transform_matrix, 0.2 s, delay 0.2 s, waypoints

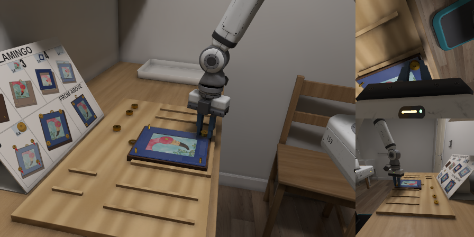R 496 -112 52, 0 0 -100, -93 38 0, 23. Camera 543 618 444, 5 -90 -44, -99 -9 8
matrix: -0.377 -0.926 -0.002 0.496 -0.926 0.377 0.002 -0.112 -0.001 0.003 -1.000 0.052; gripper: 0.023

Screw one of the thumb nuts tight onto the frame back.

matrix: -0.384 -0.923 -0.002 0.496 -0.923 0.384 0.002 -0.112 -0.001 0.003 -1.000 0.052; gripper: 0.040
